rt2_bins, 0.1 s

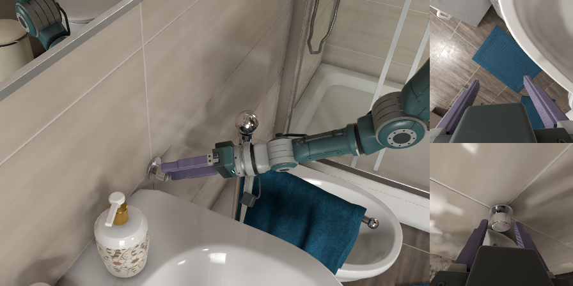R 420 -436 8, 88 -37 -31, -43 -32 -84, 48. L 397 295 121, 0 0 -100, 0 -100 0, 80. Camera 588 224 698, -27 -69 -67, -94 33 4

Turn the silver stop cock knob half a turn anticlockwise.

0 129 127 127 137 120 128 121 128 128 128 128 128 128 0
